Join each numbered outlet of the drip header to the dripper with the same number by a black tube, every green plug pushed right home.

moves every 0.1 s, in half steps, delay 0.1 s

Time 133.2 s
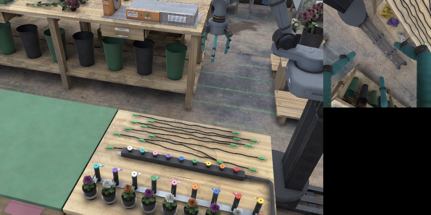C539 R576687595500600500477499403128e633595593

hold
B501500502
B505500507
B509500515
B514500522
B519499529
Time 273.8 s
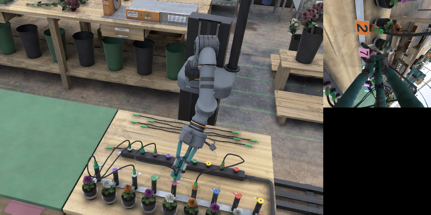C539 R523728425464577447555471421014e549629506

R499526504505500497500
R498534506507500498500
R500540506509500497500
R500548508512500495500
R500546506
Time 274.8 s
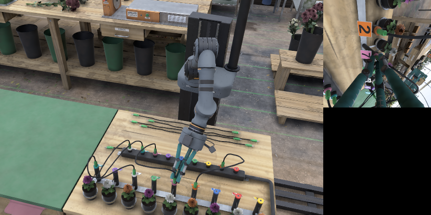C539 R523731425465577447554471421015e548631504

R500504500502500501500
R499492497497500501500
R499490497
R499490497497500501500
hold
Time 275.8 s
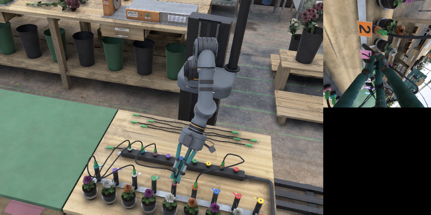C539 R523731425465577447555472421015e548631504

R504486508
R511472518
R522450532
R528442544
R530434551502500501500
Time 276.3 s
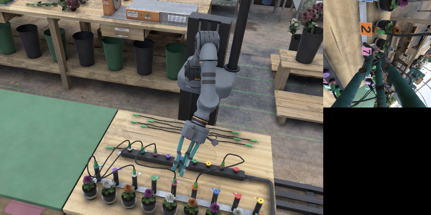C539 R526724430464576446555471422026e550626509

R530428558506498502500
R522434565513492504500
R510450568520486508500
R497468564528480511500
R488480559532478510500
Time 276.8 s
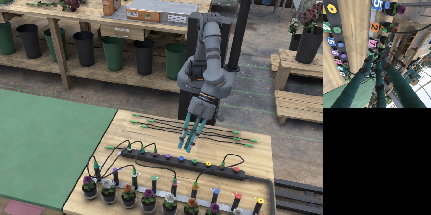C539 R531707446465580451562481424026e554616530

R483488553532478510500
R481492548531478509500
R481496547530478511500
R479496546532478512500
R478498545532478512500
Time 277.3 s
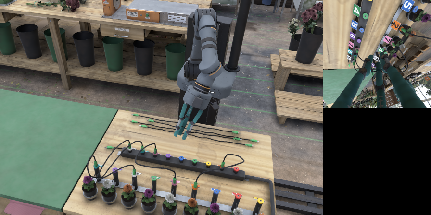C539 R526703459465587467577508437026e550614537

R478500543530478511500
R478502543530478511500
R480504544530478511500
R480506544530478511500
R479506546530478511500
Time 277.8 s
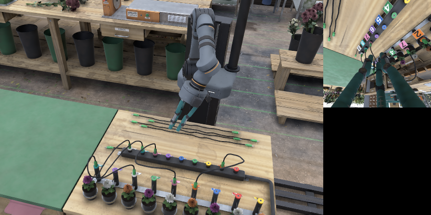C539 R521704471460590483586531460026e548614538

R478508545530478511500
R478512543530478511500
R478516543528478511500
R480518544528480511500
R482520545530478511500
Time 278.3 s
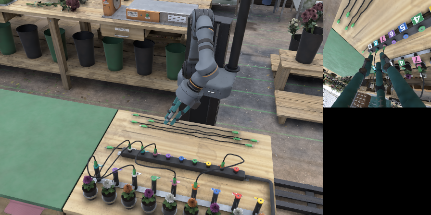C539 R515707484453588498588547490026e547614537

R482522545530478511500
R481528542528478511500
R480532544528478511500
R480536544530478511500
R480538544530478511500
